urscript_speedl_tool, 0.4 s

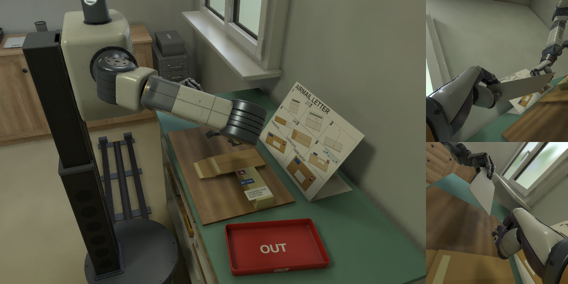R 78 755 1059, -2 91 42, -5 -42 91, 0, tips 21 44 80, 17 48 125, 6 44 75, -10 40 66, -22 39 60. L -50 684 1261, 80 41 -44, -39 91 13, 0, tips 15 -42 122, 24 -55 124, 5 -54 123, -11 -42 56, -22 -41 51. Base. Camera 854, 1 60 80, 100 -2 0

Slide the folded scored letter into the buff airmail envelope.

speedl(in_tool([-0.031, -0.100, -0.038, 0.11, -0.14, 0.31]), a=5) # right
rq_move(255) # right
set_thumb([0.000, 0.000, 0.000]) # right
set_index([0.000, 0.000, 0.000]) # right
set_middle([0.000, 0.000, 0.000]) # right
set_ring([0.000, 0.000, 0.000]) # right
set_little([0.000, 0.000, 0.000]) # right
speedl(in_tool([0.115, -0.157, 0.051, 0.21, 0.71, -1.24]), a=5) # left
rq_move(255) # left
set_thumb([0.004, -0.017, -0.010]) # left
set_index([-0.001, 0.007, -0.003]) # left
set_middle([0.001, 0.006, -0.005]) # left
set_ring([0.000, 0.000, 0.000]) # left
set_little([0.000, 0.000, 0.000]) # left
set_base([0.000, 0.000, 0.000])
